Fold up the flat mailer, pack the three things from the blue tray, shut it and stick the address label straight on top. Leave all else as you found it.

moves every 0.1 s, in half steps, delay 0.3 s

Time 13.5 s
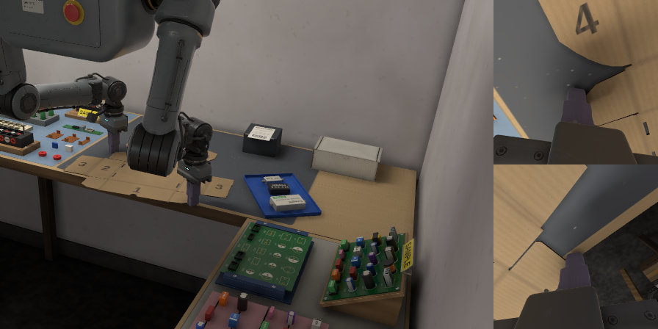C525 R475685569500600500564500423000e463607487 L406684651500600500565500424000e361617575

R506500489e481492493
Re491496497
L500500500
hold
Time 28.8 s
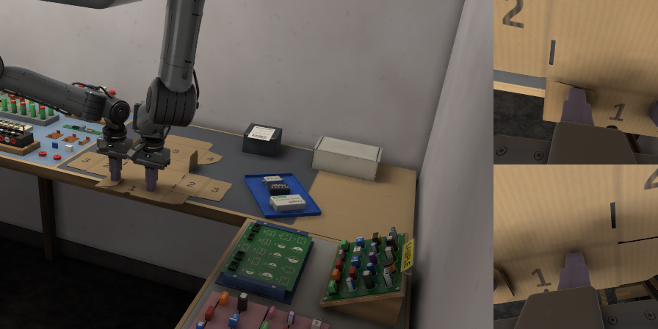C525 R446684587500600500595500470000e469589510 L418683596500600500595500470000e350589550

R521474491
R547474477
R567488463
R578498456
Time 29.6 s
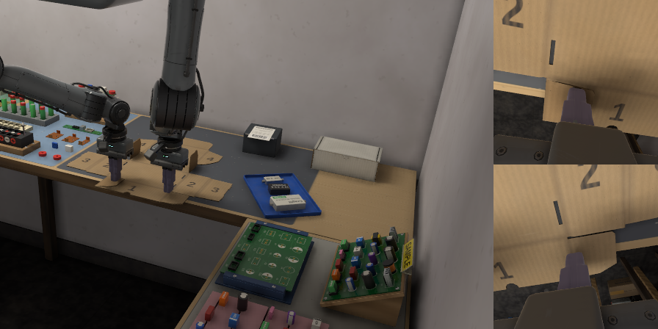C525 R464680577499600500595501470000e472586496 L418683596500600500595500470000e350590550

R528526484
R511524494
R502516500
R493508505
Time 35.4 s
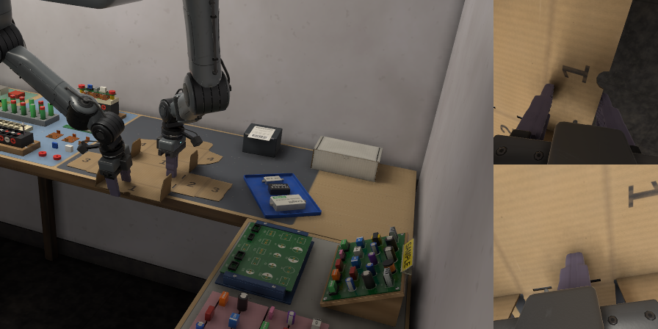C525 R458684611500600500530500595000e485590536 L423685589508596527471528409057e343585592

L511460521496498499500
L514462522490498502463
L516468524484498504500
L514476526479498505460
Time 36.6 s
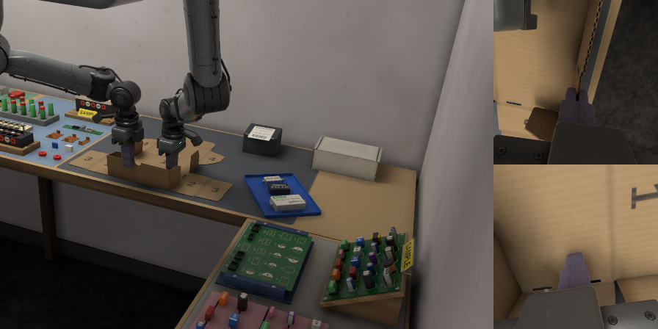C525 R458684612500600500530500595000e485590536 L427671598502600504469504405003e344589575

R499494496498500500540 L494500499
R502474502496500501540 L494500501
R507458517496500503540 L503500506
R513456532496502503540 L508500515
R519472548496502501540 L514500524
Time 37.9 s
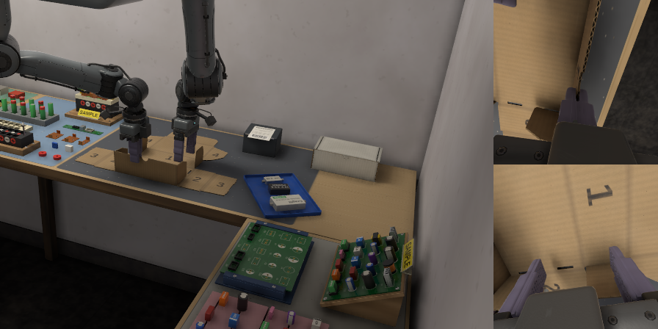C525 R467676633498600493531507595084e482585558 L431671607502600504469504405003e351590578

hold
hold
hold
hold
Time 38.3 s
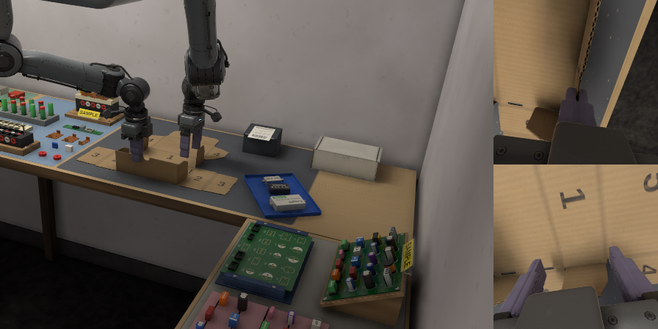C525 R469675639498600493531507595084e482582564 L432671608502600503469504405003e352590578

hold
hold
R502500498
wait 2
R502500500
hold
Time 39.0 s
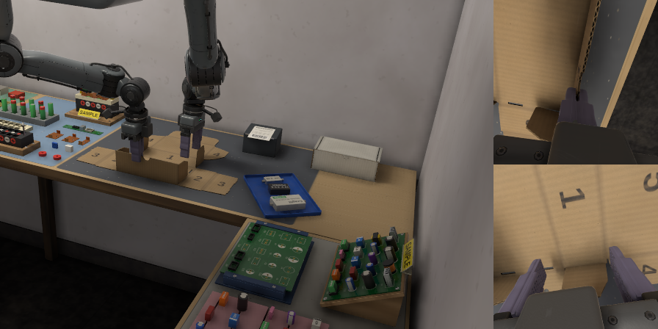C525 R469676639498600493531507595084e482582563 L432671608502600504469504405003e352590578

R508504499
R522508497
R531510493
R531508489
R520504485
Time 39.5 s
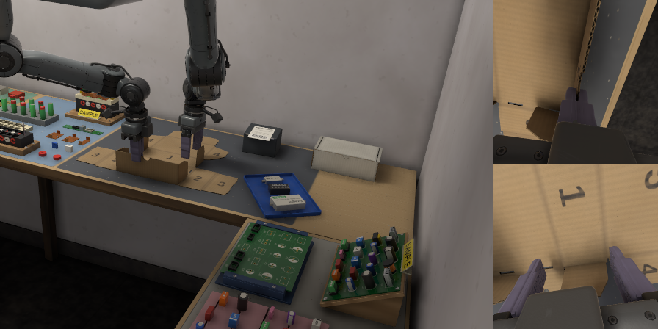C525 R471677638498600493531507595084e483582563 L432671608502600504469504405003e352590578

R507504477
R497500478
R493492481
R493484479
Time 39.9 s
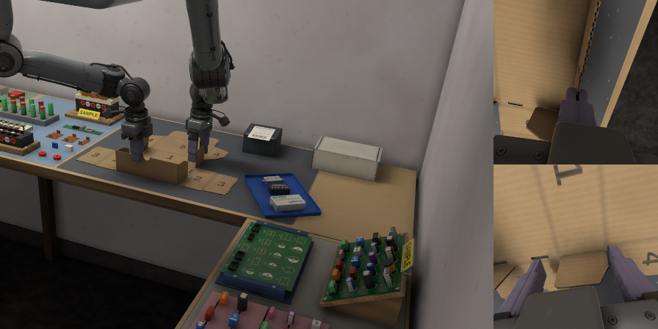C525 R476678635498600494531507595085e485584560 L432671608502600504469504405003e352590578

R494480473
R491480467
R488480459
R487484451
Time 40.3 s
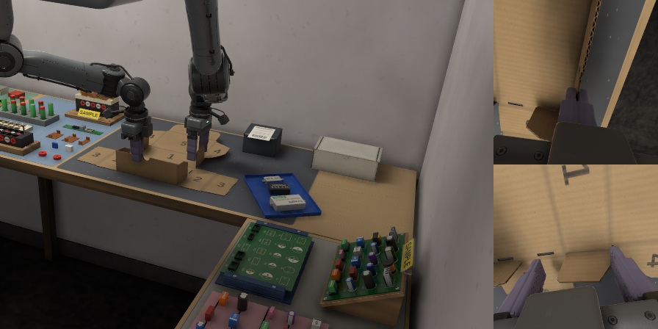C525 R475673633498600495531505595085e485586554 L432671608502600503468503405003e352590578

R486488448
R484494448
R484502448
R487506455
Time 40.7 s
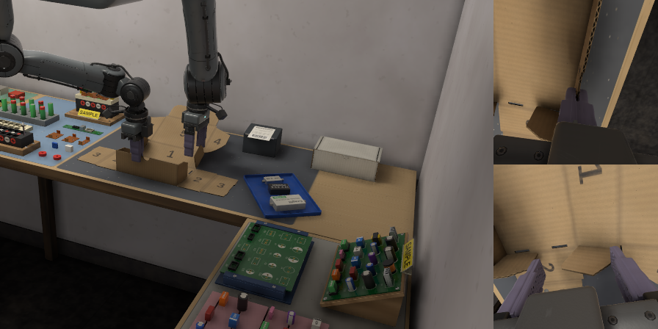C525 R473668626499600496531504595086e483589545 L432671608502600503467503406003e352590578

R491512469
hold
hold
R496514472492504503500
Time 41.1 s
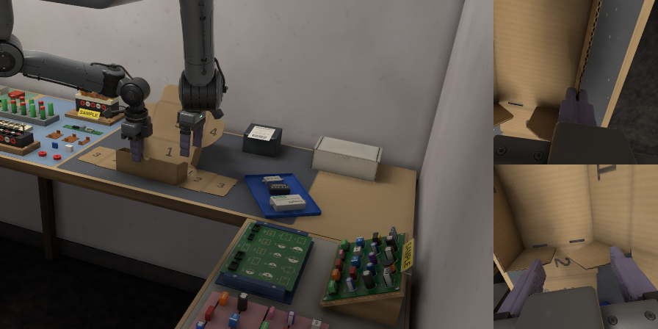C525 R471666621499600497531504595085e482590538 L432671608502600503467503406003e352590578

R494512460492508503500
R491514455
R489518457
R488520459
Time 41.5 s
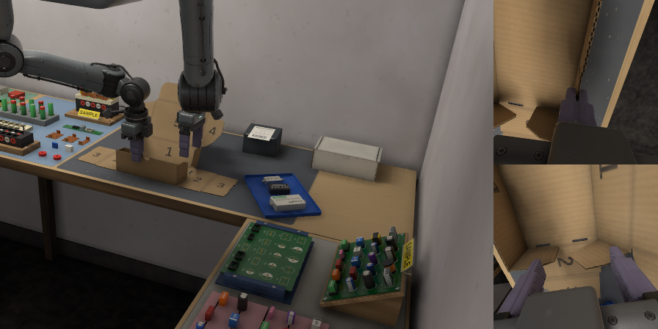C525 R470666618498600496533504594085e481590535 L432671608502600503467503406003e352590578

R489522465
R494522477502502500500 L500512498500496500500
R496522484506500497500
R498518488502500500500
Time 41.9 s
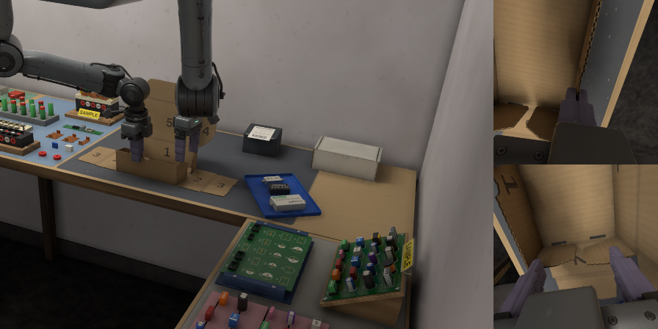C525 R468667611498600496534505594084e481591529 L432671608502600503467503406003e352590578

R498520488
hold
hold
L500508498500496500515
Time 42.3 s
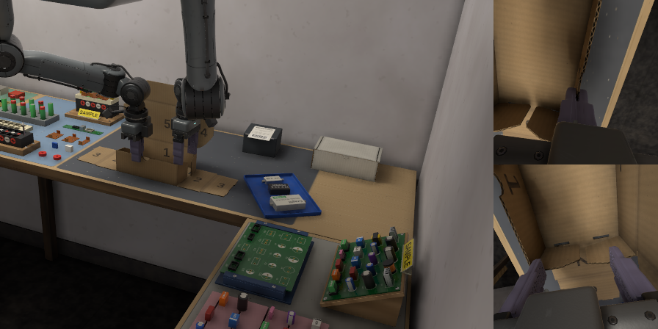C525 R468668610499600499534501594084e484591527 L432671608502600503467503406003e352590578

L500504498
L500500498
L500494498502496500500
L498472498
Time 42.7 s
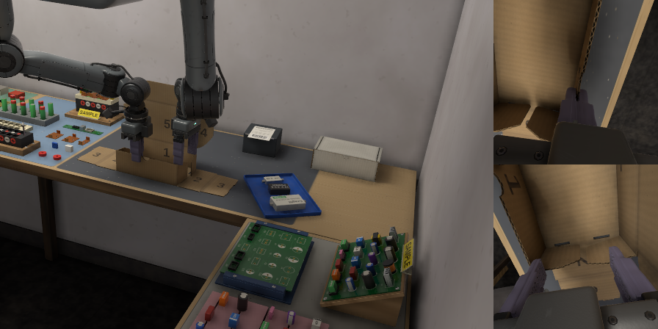C525 R468668610499600499534502594084e483591527 L432671608501600502467503406003e352590577

L490452503500496500500
L463458522500490500500
L433478541500482500482
L417494551498456500500
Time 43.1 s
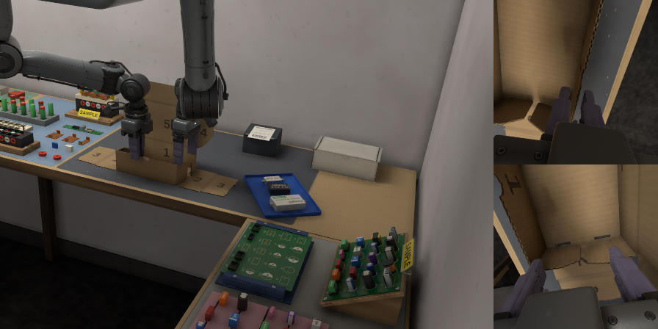C525 R468668610499600498534502594084e483591527 L431665609502600503469503405018e352590574

L417502553498432500500
L417504553498422500500
L415506555500420500500
L417510553500420500500
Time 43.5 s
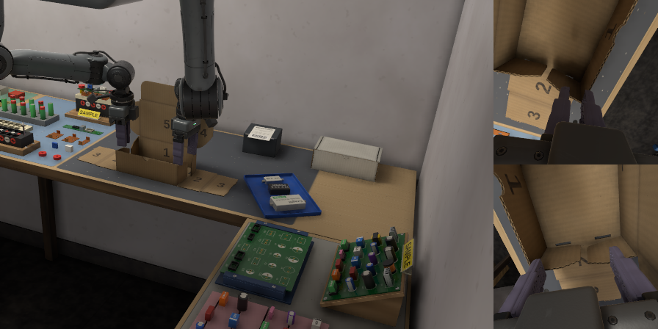C525 R468668610499600498534502594084e483591527 L415663619501600502501502400018e347590565

L419514553498420500500
L423526552498420500500
L429540549498422500500
L431548549500428500500
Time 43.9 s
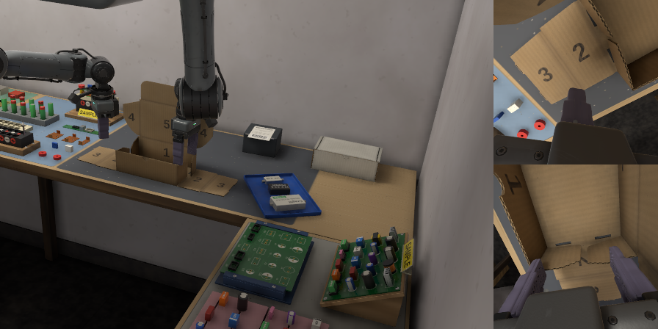C525 R468668610499600498534502594084e483591527 L397664631500600501559501419000e348590559

L438554544500438500500e505502530
L460552528500464500500
L482548513
L494536501
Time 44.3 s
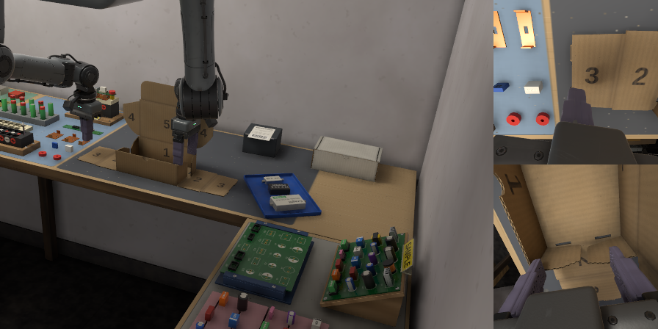C525 R468668610499600498534502594084e483591527 L382675642501600500592500461000e350591563

L498524498
L502520498500500500500
L500516498
L497510496
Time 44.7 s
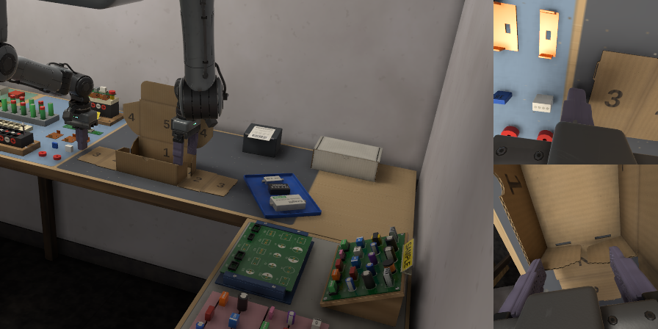C525 R468668610499600498534502594084e483591527 L379683644501600500594500466000e350591567

hold
hold
R501520494502500498504
hold
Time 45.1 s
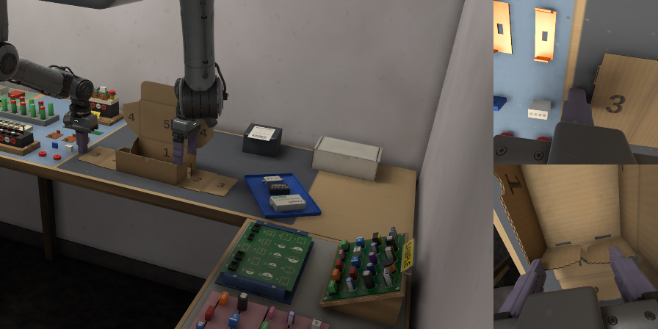C525 R468668610499600498534502594084e483591527 L380685644501600500594500466000e350591568

hold
hold
R499520494
hold
hold
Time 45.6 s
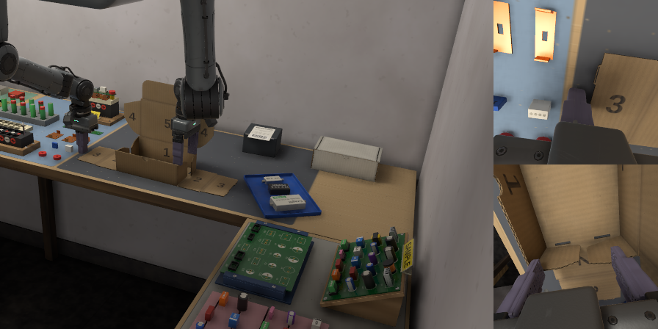C525 R468668610500600498534502594088e483591527 L380685644501600500594500466000e350591568

hold
hold
L509500495
L517500491
L519500493
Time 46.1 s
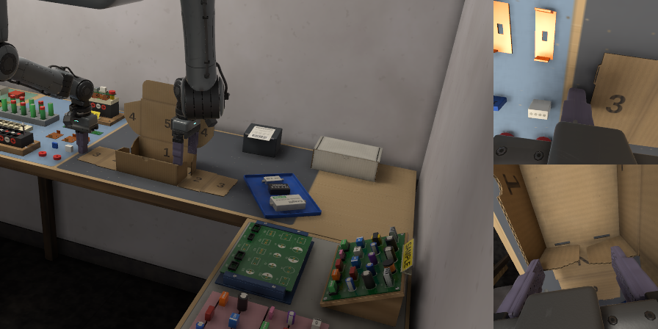C525 R468668610500600499534501594088e484591527 L380685644501600500594500466000e350591568

L513498494
L510496497
L512492496
L516480496496500486500
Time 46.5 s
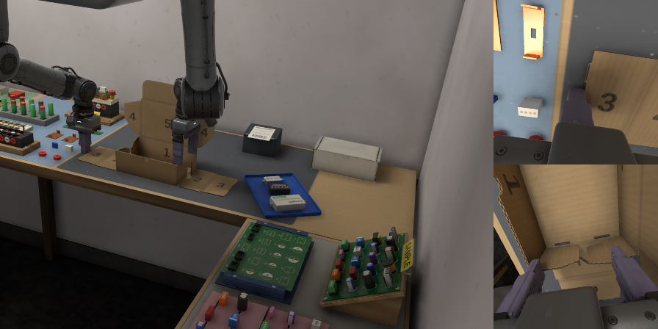C525 R468668610500600499534501594088e484591527 L382685643500600500594500466000e350591568

L519470493490500473500
L525466490489502465500
L528466488489502465500
L524480488492500477500e538498508
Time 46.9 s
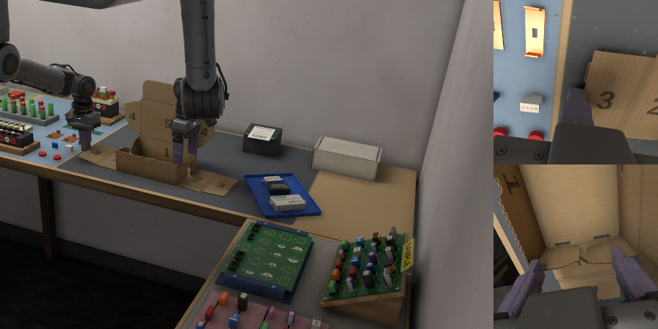C525 R468668610500600498535501594088e484591527 L383680643508600497594491467000e355591565

L517496491e489500518
Le467502521
Le463502522
Le459498524
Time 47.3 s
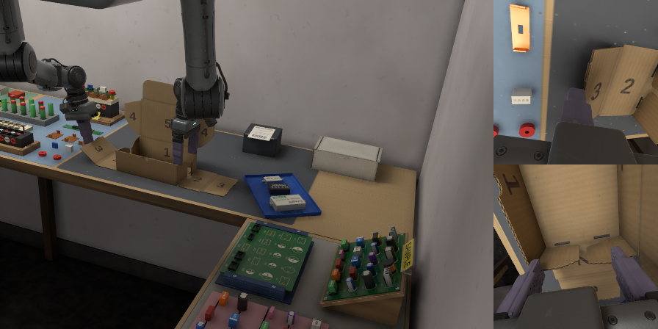C525 R468668610500600498535501594088e484591527 L385675642523597492591475467000e362591566

Le456496527
Le454494529
Le454492531
Le452490532
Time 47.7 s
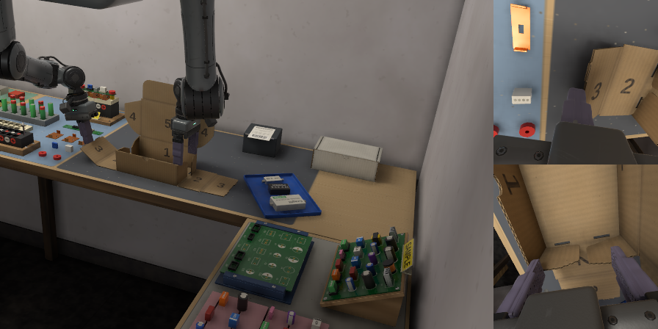C525 R468668610500600498535501594088e484591527 L385675642523597492591476467000e353591571

Le453488534
Le453486536
Le455482537
Le457480539
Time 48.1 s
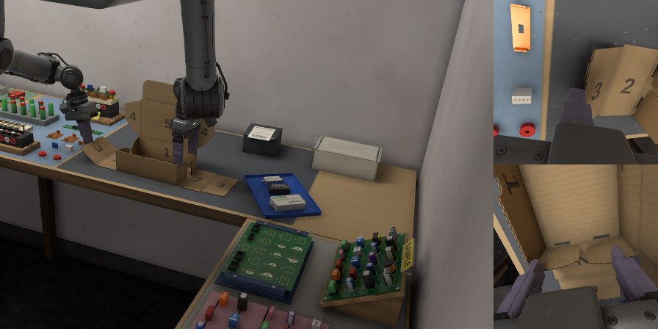C525 R468668610500600498535501594088e484591527 L385675642523597492591476467000e342588578

Le462478540
L515504494e464476540
L523502490499500494540e473480536
L544500483496500486540e491490524
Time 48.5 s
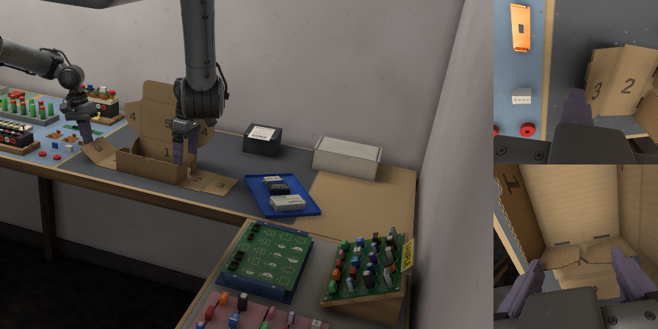C525 R468668610500600498535501594088e484591527 L385675642523597492591476467000e332584586

L559500477493500481540
L546498481493500483540
L519494491496500484540
L517494491496500484532
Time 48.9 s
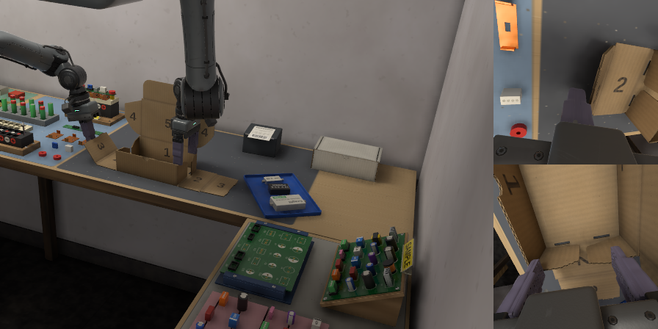C525 R468668610500600499535501594088e484591527 L392675639530595489589468468005e329581591

L526494488496500484500
L519496491496500486500
L517492491493500483500
L532488487490502473500
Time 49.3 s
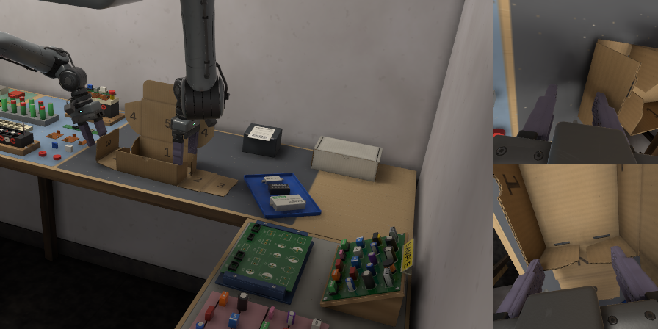C525 R468668610500600499535501594088e484591527 L396674638540591486586458470050e330582591

L544484483491500469500
L548486485495494468500
L543490487498492474500
L523496494
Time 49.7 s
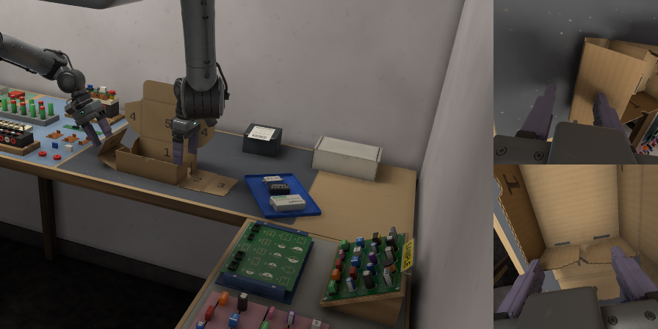C525 R468668610500600499535501594088e484591527 L403671636555581481576442472050e332582591

hold
L500502500500500500500
hold
hold
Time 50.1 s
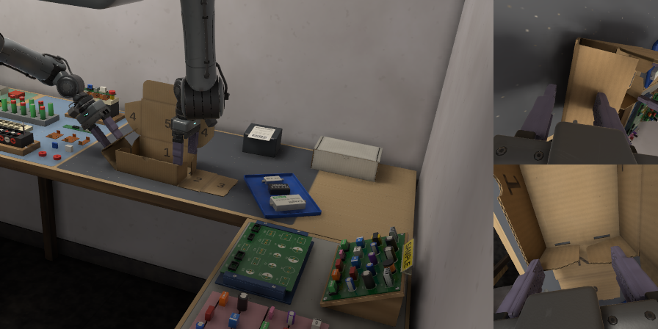C525 R468668610500600499535501594088e484591527 L408669634565574482570433475050e333584589

L524498496512492502500
L546492495525484506500
L553490492530482514500
L546490495530484524500
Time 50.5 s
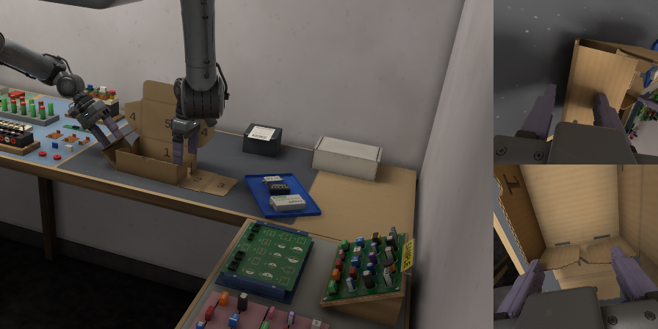C525 R468668610500600499535501594088e484591527 L410669635565575486571434474050e332584586

L546494495531486528500
L542502496533488527500
L532512497534490527500
L520518501534492527500
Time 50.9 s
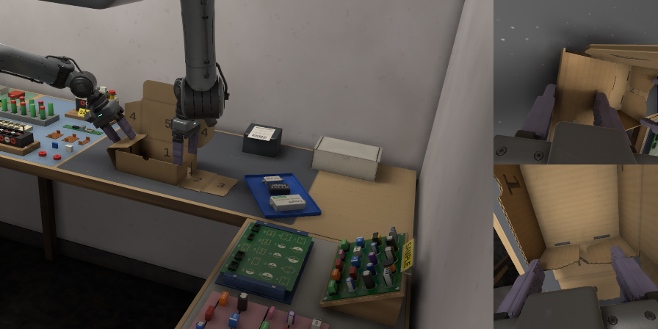C525 R468668610500600499535501594088e484591527 L421667634553584511582452470051e333587572

L509526505532492525500
L501530508532494523488
L492532511530496522500
L484532513527498520470
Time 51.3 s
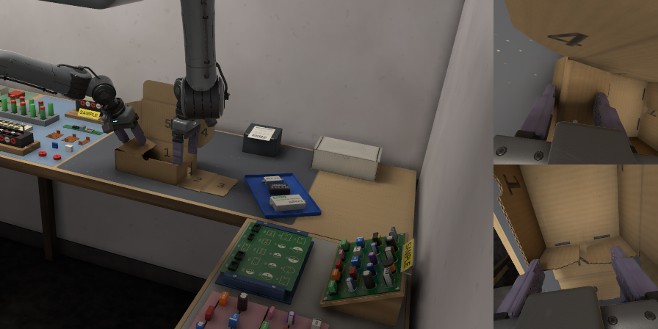C525 R468668610500600499535501594088e484591527 L426670634534587535592477467050e336588569

L482530513521498515500
L479528511512498510470
L485522506508500511500
L483520505506500515500
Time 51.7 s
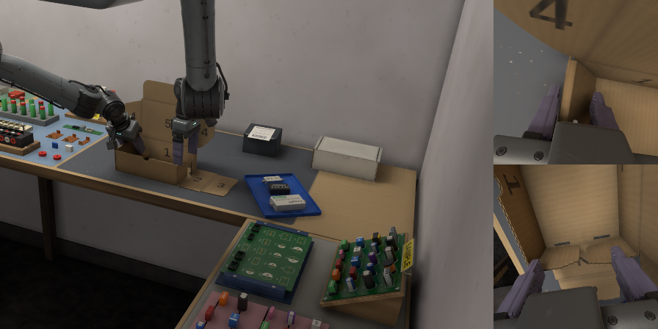C525 R468668610500600499535501594088e484591527 L424677636522582552594497466027e342589572

L486520504502498514500
L488518502
L490516502501500504494
hold
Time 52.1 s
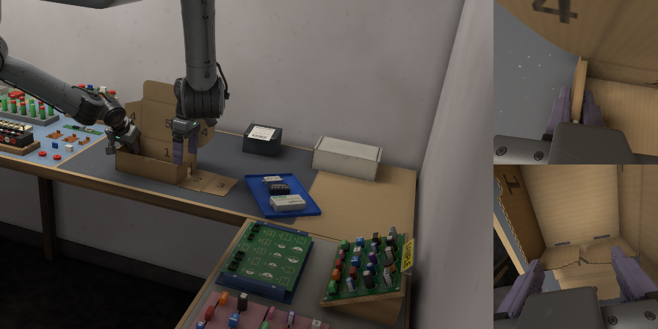C525 R468668610500600499535501594088e484591527 L422678637517581556594504466016e344589573

hold
L490520502
L490526500
L492530499501500504506
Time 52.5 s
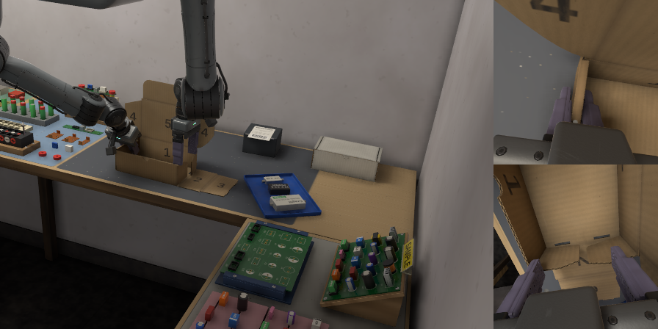C525 R468668610500600499535501594088e484591527 L422678637517581556594504466015e344589573

L492528499498500502504
L491528497
L492532499500500502510
L494532499
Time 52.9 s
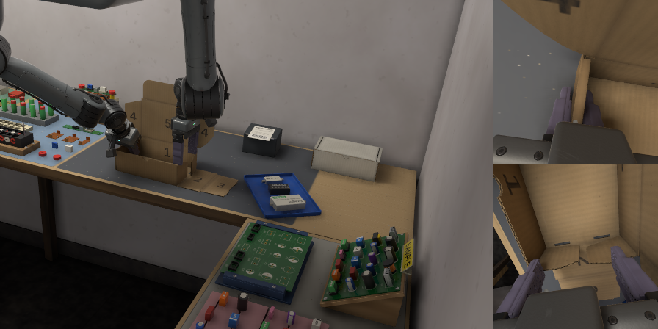C525 R468668610500600499535501594088e484591527 L422680638517582555594503466015e345590573

L494532499502500500503
L494534499
hold
L494532501506500499500
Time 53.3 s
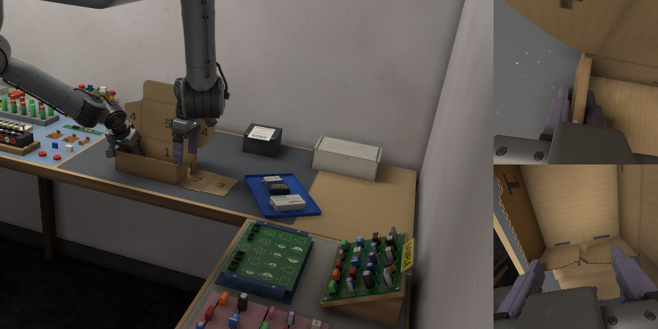C525 R468668610500600499535501594087e484591527 L422681637517583553594502466025e345590573

hold
hold
hold
hold
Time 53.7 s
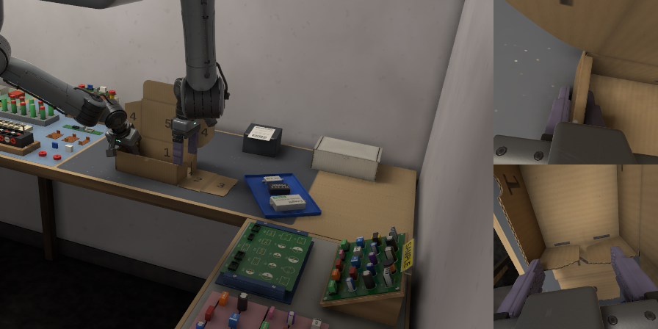C525 R468668610500600499535501594087e484591527 L422682637517584551594502466018e345590573

R499506492 L494512503510500497483e501500506
R501492492 L494496503
R505478495 L496496503
R512470502 L498498502
R531480507502506500500 L496502511
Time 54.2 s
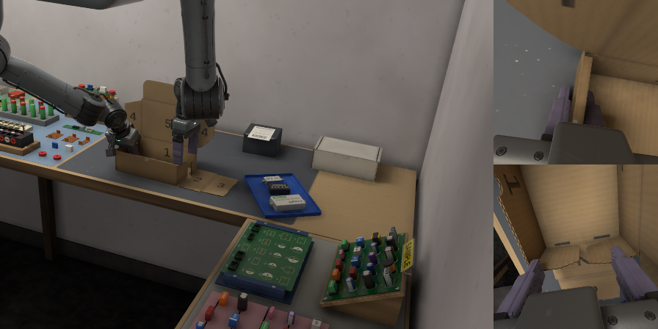C525 R468667609500600498535502594088e483591526 L422681637517584552594502466016e344590574

R550494511500518500460 L493502521504498497500
R559504513500544500460 L489502534
R559508513500568500460 L488504538502498498500
R560514507500578500500 L486504539502496498500
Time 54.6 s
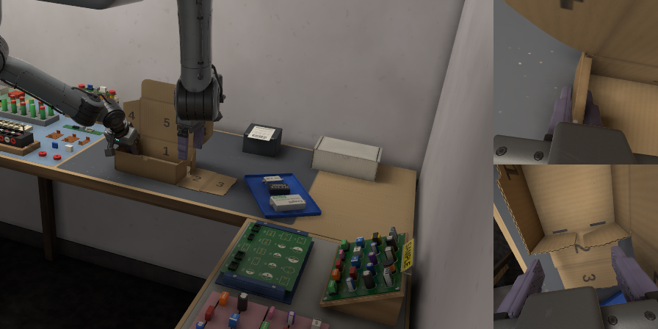C525 R475663610500600499540501592088e481591526 L421680639518582554594501467013e343589574

R560520507502580498460 L485504537
R557526503502580498460 L489502532
R555530502500580500460 L492504526502500498500
R553532500500580500460 L496510513
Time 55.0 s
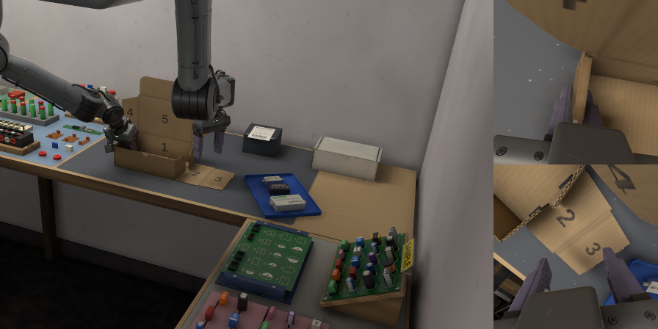C525 R488665612499600500583501556054e480591526 L418680646517583554595501469013e343589577

R553532500500578498460 L497516507
R546538499500572498500
R538542498500560498500 L498514500506500497500
R522540499502536498500
